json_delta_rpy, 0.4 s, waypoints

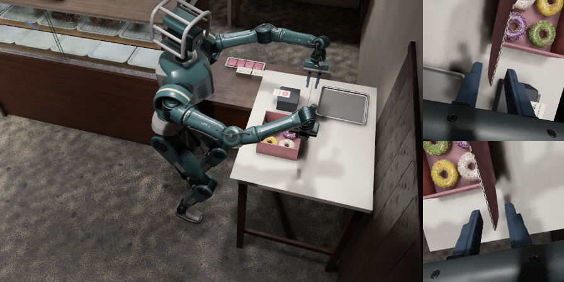R 614 -158 1051, -1 34 -94, 100 0 -1, 30. L 613 179 1056, -1 -35 -94, -100 0 0, 30. Base. Camera 590 -1287 2300, -21 61 -76, 96 29 -4

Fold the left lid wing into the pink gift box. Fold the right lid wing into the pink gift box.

{"right": {"position": {"x": -0.2, "y": 1.9, "z": -4.8}, "rotation": {"roll": 0.0, "pitch": 0.0, "yaw": -0.1}}, "left": {"position": {"x": 0.1, "y": -1.0, "z": -4.7}, "rotation": {"roll": 0.0, "pitch": 0.0, "yaw": 0.1}}, "base": {"forward": 0.0, "left": -0.1, "turn_left": 0.0}}
